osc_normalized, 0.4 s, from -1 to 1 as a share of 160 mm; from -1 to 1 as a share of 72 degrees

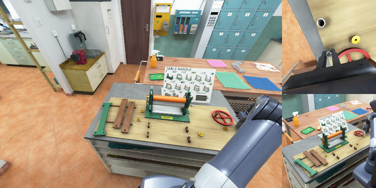R 501 -429 34, 1 0 -100, -1 100 0, 19. Base. Camera 25 163 662, 75 10 -66, 14 -99 0

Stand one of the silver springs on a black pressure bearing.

[0.055, 0.222, 0.268, 0.000, 0.000, 0.000, 0.81, 0.000, 0.000, 0.000]
